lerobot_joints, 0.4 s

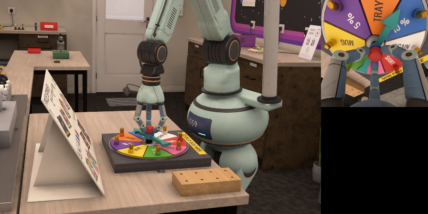R joints -18 24 121 -5 28 -161, 376 124 93, 0 0 -100, -100 -5 0, 27, tips 0 -20 146, 20 12 146, -19 11 146. Torso joints 283. Base. Camera 1046 1192 500, -54 -80 -26, -84 54 5
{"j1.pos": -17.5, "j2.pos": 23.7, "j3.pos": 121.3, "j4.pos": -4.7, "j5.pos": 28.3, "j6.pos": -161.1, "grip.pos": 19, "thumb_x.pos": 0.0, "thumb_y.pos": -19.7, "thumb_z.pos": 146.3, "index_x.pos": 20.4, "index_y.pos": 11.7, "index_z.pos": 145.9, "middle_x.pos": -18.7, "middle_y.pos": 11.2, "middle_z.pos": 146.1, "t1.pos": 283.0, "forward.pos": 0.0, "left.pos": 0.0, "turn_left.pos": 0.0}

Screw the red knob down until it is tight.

{"j1.pos": -17.4, "j2.pos": 23.7, "j3.pos": 121.4, "j4.pos": -4.2, "j5.pos": 28.1, "j6.pos": -115.3, "grip.pos": 8, "thumb_x.pos": 0.0, "thumb_y.pos": -11.3, "thumb_z.pos": 142.1, "index_x.pos": 7.5, "index_y.pos": 5.0, "index_z.pos": 140.8, "middle_x.pos": -6.4, "middle_y.pos": 3.8, "middle_z.pos": 140.5, "t1.pos": 283.0, "forward.pos": 0.0, "left.pos": 0.0, "turn_left.pos": 0.0}
